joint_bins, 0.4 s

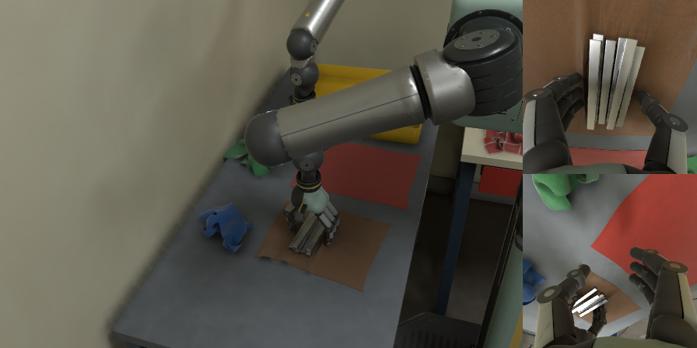R joints 93 25 -125 101 -55 -4 -61, 482 -136 113, 1 1 -100, -70 -71 -1, 60, tips 0 -39 145, 23 37 147, 0 38 147, -23 38 147. L joints 72 19 -115 96 -61 -19 -18, 405 74 20, -2 0 -100, 100 -6 -2, 81, tips 0 51 145, 23 -49 147, 0 -48 147, -23 -49 147. Torso joints 871. Base. Camera 96 1051 998, 32 -72 -61, -93 -35 -7

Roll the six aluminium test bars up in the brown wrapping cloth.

128 128 128 128 128 128 128 121 128 128 128 128 128 128 128 128 128 128 128 128 128 129 128 128 128 128 128 137 128 121 128 128 135 128 128 135 128 128 135 128 128 128 128 128
